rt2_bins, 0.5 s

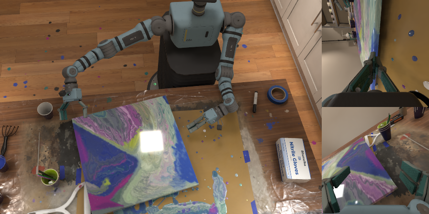R 475 -673 109, 89 1 -46, -22 -87 -44, 120. L 567 -99 65, 28 -87 -41, -12 39 -91, 0. Camera 1212 -419 1557, -46 11 -88, 13 99 5

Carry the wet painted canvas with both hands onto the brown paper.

0 126 130 127 130 132 130 0 128 128 128 128 128 128 255
